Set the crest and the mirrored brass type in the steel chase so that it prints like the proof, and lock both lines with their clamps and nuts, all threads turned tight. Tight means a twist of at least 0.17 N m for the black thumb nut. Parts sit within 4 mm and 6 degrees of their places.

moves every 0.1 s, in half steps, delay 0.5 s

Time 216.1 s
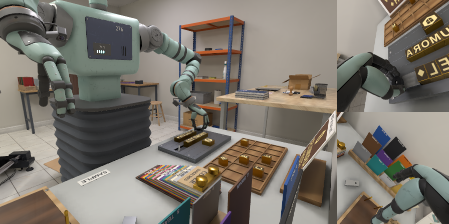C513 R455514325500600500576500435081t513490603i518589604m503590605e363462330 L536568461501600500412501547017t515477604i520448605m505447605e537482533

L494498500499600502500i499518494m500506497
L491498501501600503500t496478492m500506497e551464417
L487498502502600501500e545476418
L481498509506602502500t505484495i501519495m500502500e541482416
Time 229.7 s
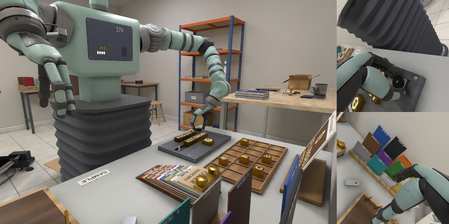C513 R455515325500600500576500435081t513490603i518589604m503590605e363462330 L536568462500600500593500536031t512482604i520439606m506439605e549471516

Li500506500m500505500
Lt501493499i499505499m499503499
L501500503499504497500t502476492i498512495m499510495
L501500503498522499500t505463483i496518491m499516491
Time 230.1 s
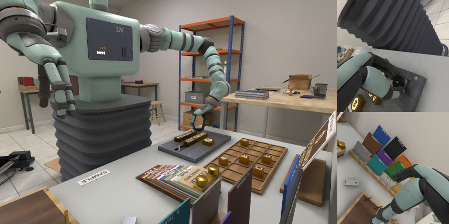C513 R455515325500600500576500435081t513490603i518589604m503590605e363462330 L536568462500600500593500536022t512479604i520444606m506444605e549471516

L502498501500540500500t505461479i496522489m499519490
L500498500500550500500
L501498498500552500500t504463480
L498498499501548498500
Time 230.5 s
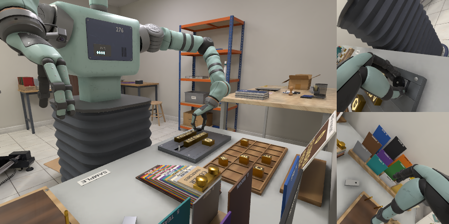C513 R455515325500600500576500435081t513490603i518589604m503590605e363462330 L536568462500600500593500536019t513479604i521448606m505447605e549471516

L500498500501546498500t500464480e513496460
L500498500500542500500
L500498500500538500500
L500496500500534500500
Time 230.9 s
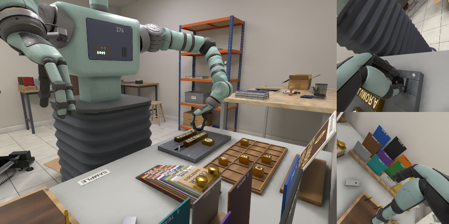C513 R455515325500600500576500435081t513490603i518589604m503590605e363462330 L536568462499600500600501506015t516475604i518447605m505447604e552473509

L500496500501532498500t497464481m499517491
L500498500499528497500
L499498502498524499500t495464480
L501498503500522500500
